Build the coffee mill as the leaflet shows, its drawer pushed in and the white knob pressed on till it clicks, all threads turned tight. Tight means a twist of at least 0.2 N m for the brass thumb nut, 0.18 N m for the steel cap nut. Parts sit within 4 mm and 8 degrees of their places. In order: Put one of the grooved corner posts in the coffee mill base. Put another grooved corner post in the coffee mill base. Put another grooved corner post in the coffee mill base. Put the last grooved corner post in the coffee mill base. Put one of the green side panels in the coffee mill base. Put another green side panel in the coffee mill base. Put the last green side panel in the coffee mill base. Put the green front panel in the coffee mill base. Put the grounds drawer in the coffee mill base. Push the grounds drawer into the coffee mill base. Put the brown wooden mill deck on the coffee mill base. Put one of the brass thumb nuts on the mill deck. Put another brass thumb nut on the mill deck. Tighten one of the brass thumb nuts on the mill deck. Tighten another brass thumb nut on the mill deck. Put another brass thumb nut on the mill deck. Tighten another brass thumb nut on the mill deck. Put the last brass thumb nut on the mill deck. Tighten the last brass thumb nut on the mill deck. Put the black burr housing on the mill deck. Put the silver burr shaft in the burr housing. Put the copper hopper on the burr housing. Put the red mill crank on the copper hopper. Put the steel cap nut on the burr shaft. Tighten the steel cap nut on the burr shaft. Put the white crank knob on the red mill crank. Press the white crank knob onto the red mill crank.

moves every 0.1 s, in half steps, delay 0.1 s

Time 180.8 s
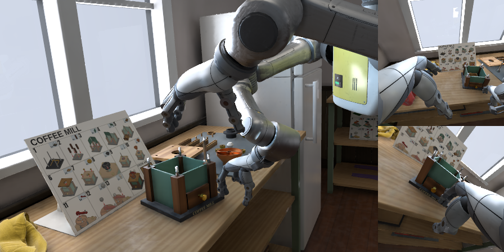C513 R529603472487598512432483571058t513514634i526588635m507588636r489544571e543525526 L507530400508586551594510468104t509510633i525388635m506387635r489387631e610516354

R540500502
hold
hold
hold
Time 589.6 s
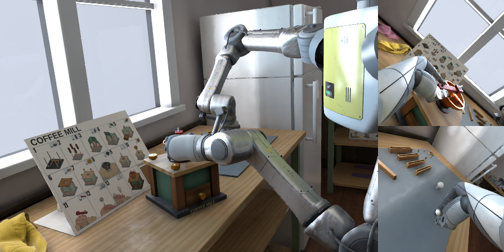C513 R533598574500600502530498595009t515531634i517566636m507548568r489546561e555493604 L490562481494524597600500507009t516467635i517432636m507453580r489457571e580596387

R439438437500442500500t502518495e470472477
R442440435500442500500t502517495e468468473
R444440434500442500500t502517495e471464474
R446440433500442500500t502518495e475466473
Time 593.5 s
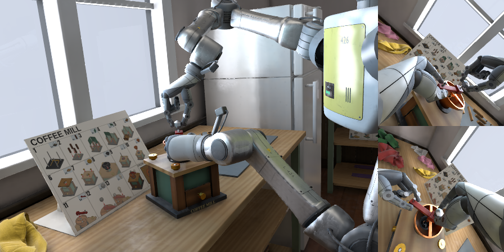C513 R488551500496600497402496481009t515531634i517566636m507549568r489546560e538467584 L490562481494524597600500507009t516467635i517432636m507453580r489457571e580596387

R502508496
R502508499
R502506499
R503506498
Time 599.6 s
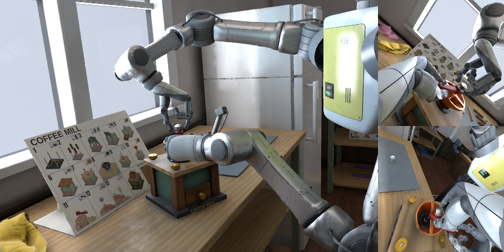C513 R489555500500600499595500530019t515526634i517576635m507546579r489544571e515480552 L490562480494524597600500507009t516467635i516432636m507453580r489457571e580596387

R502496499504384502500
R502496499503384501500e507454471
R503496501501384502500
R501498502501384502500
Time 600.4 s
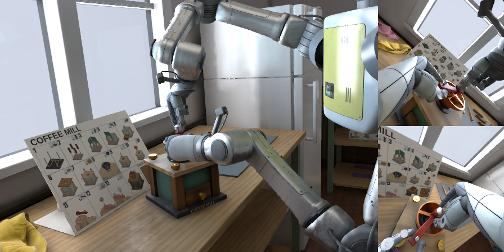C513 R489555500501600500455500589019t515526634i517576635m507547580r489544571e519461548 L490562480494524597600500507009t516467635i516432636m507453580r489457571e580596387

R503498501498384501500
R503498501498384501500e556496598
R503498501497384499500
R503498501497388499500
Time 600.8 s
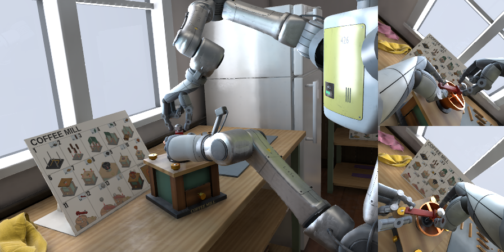C513 R489555500501600501403501523019t515526634i517576635m507547580r489544571e529459566 L490562480494524597600500507009t516467635i516432636m507453580r489457571e580596387

R503498501496402501500e553510568
R503498501496416501500
R499496498496438501500
R498496497496468501500
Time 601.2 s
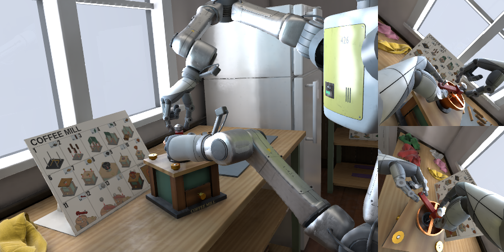C513 R490555500500600502413501451019t515526634i517576635m507547580r489544571e540461581 L490562481494524597600500507009t516467635i516432636m507453580r489457571e580596387

R499498498497492499500
hold
hold
Rt501503500i500498500
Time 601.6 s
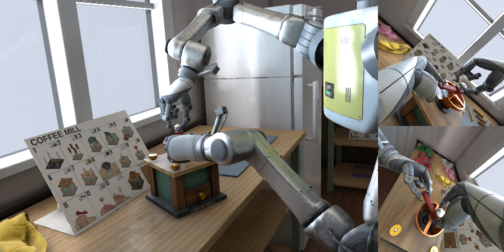C513 R489554500500600501420500439019t515526634i517576635m507547580r489544571e541462584 L490562481494524597600500507009t516467635i516432636m507453580r489457571e580596387

R503498498t501505500i500496500
hold
Rt501504500i500496500
Rt501504500i500496500
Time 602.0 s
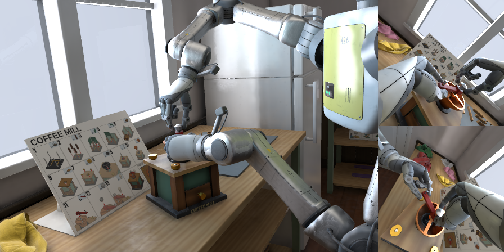C513 R489554500500600500420500440013t515530634i517572635m507547580r489544571e542462584 L490562481494524597600500507009t516467635i516432636m507453580r489457571e580596387

Rt501504500i500496500
Rt500499500i500496500
Rt500504499i500497499
Rt501510497i501492497m500500497r500500497
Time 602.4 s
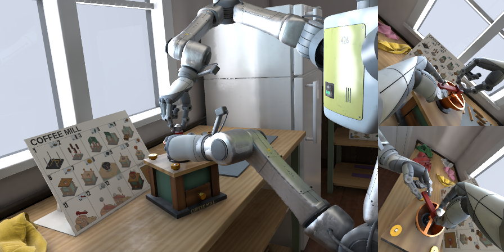C513 R489554500500600500420500440010t515531635i517569636m507547580r489544571e542462584 L490562481494524597600500507009t516467635i516432636m507453580r489457571e580596387

Rt502516495i502488496
R503498498500514500500t501515496m500500496r500500497e493506497
R503498498502546499500t501513496m500500497r500500497e483508489
R500498500502576499500t501513496m500500497r500500497
R499496498501600502500t501513496m500500497r500500497
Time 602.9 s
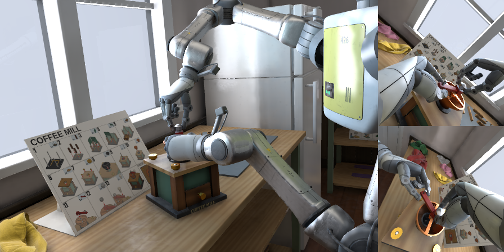C513 R489555500501600500412501452008t516534634i517569635m507547576r489544567e540463583 L490562481494524597600500507009t516467635i516432636m507453580r489457571e580596387

R501496497502614503500t501513496m500500497r500501497
R499496496504620502500t501513496m500500497r500501497e427494395
R501496497503620501500t501513496m500500497r500501497
R503496498503620501500t501513496m500500497e441504390
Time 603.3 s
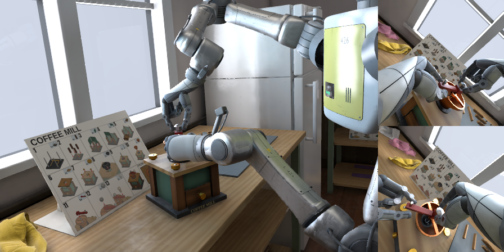C513 R489554500501600499404501529008t516534634i517569635m507547572r489545563e529462568 L490562480494524597600500507009t516467635i516431636m507453580r489457571e580596387

R503496498504620499500t501513496m500501497r500501498e451508398
R503496498504620499500t501513496
R503498498503620501500t501513496m500501499r500501499
R502498499503620501500t501513496
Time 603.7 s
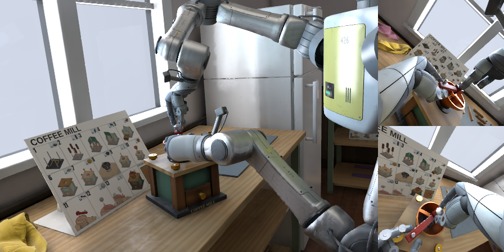C513 R489554500500600499462501593008t516534634i517569635m507548568r489546560e519464549 L490562480494524597600500507009t516467635i516431636m507453580r489457571e580596387

R503498501502620499500t501513496
R503496501500620500500t501513496
R503496501500620500500t501513496
R503498501499620498500t501513496
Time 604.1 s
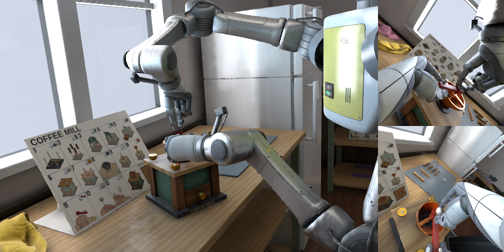C513 R489554500499600500548500588008t516534634i517569635m507548568r489546560e514474545 L490562480494524597600500507009t516467635i516431636m507453580r489457571e580596387

R503498501499620498500t501513496
R503496501498620501500t501513496 Li500500499
R503496501498620501500t501513496e521520568
R501496502498620501500t501513496i501487496
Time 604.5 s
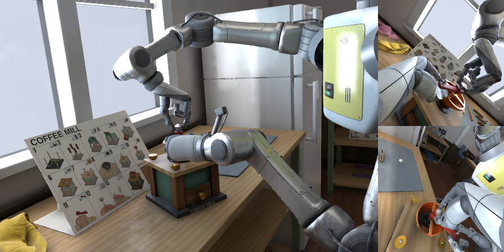C513 R489555500500600501598500518008t516534634i517569635m507548568r489546560e515482554 L490562480494524597600500507009t516467635i516431635m507453580r489457571e580596387

R502496499498622501500t501513496
R502496499497622499500t501513496
R500496500496620501500t501513497e563488590 Li500500501
R501496502497620502500t501513497
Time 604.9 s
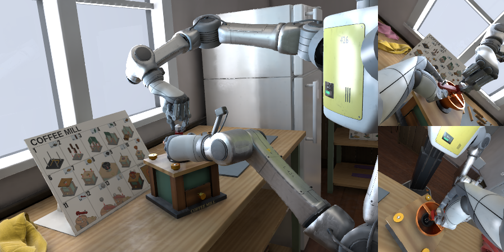C513 R489555500500600502576501435008t516534634i516569635m507548568r489546560e523483572 L490562480494524597600500507009t516467635i516431635m507453580r489457571e580596387

R503496501498622501500t501513496
R502496499498620501500t501513496
R501494497497606502500t501513496
R502494496497562502500t501513496 Li499502500
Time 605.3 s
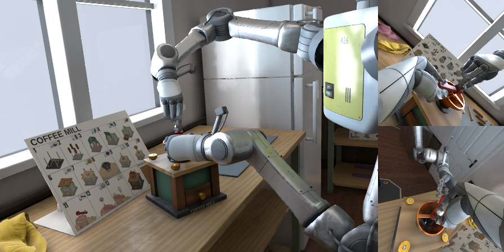C513 R489555501501600502498502400008t516534634i516569635m507548568r489546560e537475586 L490562481494524597600500507010t516467635i516430636m507453580r489457571e580596387

Rt501513496
Rt500513496 Li500502499
Rt500513496
Rt500513496
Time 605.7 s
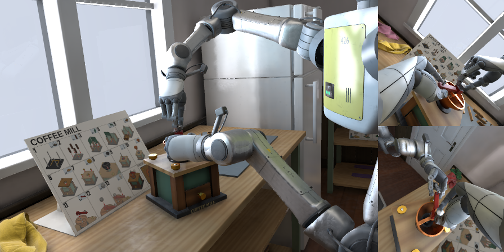C513 R489554500501600500471500404008t516534634i516569635m507548568r489546560e541470587 L490562480494524597600500507009t516467635i516432636m507453580r489457571e580596387

Rt500513496
R503494498t500513496
Rt500513496 Li499500500
Rt500513496 Li499499500
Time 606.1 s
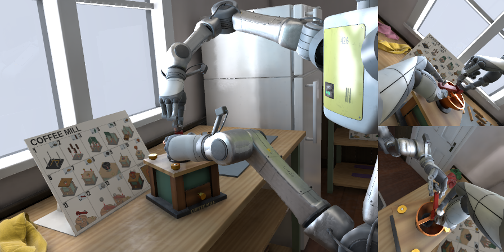C513 R489554500501600500471500404008t516534634i516569635m507548568r489546560e541470588 L490562481494524597600500507009t516467635i516432635m507453580r489457571e580596387

Rt500513496
R503496498t500513496
Rt500512497i502489497
Rt500505499i501495499 Li500500501
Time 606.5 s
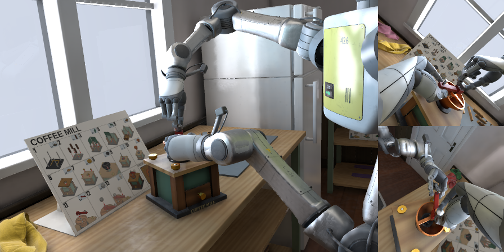C513 R489554500501600500471500404008t516534634i516569635m507548568r489546560e541470588 L490562481494524597600500507009t516467635i516432635m507453580r489457571e580596387

R503498498t500499500i499500500 Li500500501
R503498498501492502500i500501500 Li500500499
R503498498500480500500 Li500500499
R501498497500448500500t500500499i500501500
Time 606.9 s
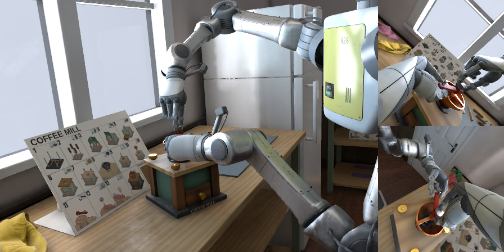C513 R489554500500600500475500403011t515532634i516570635m507548568r489546560e541471588 L490562481494524597600500507009t516467635i517432635m507453580r489457571e580596387

R501500497502412499500t500498500i500502500
R501500497500390500500t499496500i500504500
R502498496499384498500e430534431
R504498495502384499500t500497500i500501500m500499502r500499502
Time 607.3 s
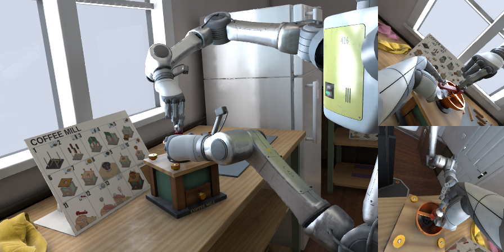C513 R489554501499600500540500408016t515529634i516574635m507548568r489546560e533480583 L490562481493524597600500507009t516467635i517432635m507453580r489457571e580596387

R504496495502384499500m500499506r500499506
R505498497502384499500i499500500m500500506r500498508
R503498498503382501500t500499500i500501500m499500507r500498507
R503498498503382501500m499500502r500499505e458488405
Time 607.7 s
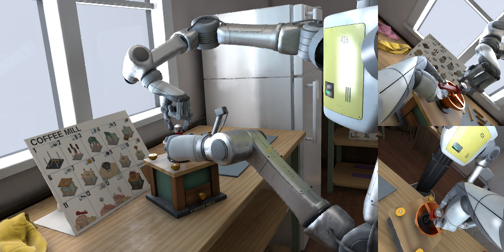C513 R489554500500600498596500470017t515527634i516574635m507547574r489544567e520484567 L490562480494524597600500507009t516467635i517431635m507453580r489457571e580596387

R503496498504384499500m500500502
R503496498504384499500m500500502e479468422
R502498499504384502500r500500501e491444429
R502498499502384503500m500500502e501428437
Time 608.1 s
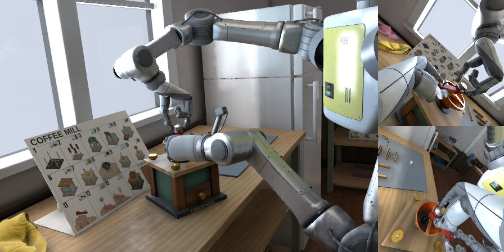C513 R489554500501600499584500554018t515527634i516575635m507547577r489544571e514480550 L490562480494524597600500507009t516467635i517431635m507453580r489457571e580596387

R503496501503384501500m500500502
R504496502503384501500m500500502e513448479
R502498503501382502500
R501496502501384502500
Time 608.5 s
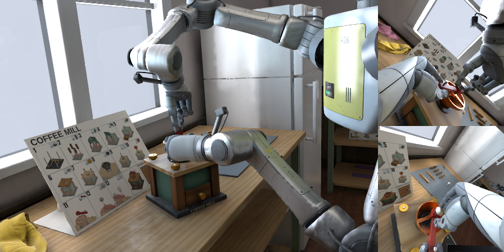C513 R489554500501600499514500599018t515527634i516576635m507547579r489544571e516467542 L490562480494524597600500507009t516467635i517431635m507453580r489457571e580596387

R501498502501384502500
R501498502500384500500
R503498501498384501500
R503496501498386501500
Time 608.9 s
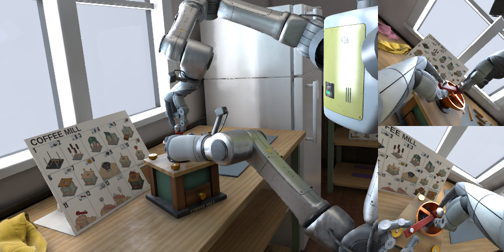C513 R489554500501600500434501575018t515527634i517576635m507547580r489544571e521459550 L490562480494524597600500507009t516467635i517431635m507453580r489457571e580596387

R503496501498384501500
R503498501498384501500
R503498501497384499500e564512599
R503498501497396499500
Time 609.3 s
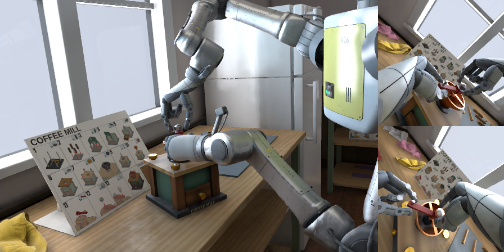C513 R489554500501600502400501499018t515526634i517576635m507547580r489544571e531458569 L490562480494524597600500507009t516467635i517431635m507453580r489457571e580596387

R503498501496412501500
R502498499496428501500e528512539
R499496498496458501500
R499496498
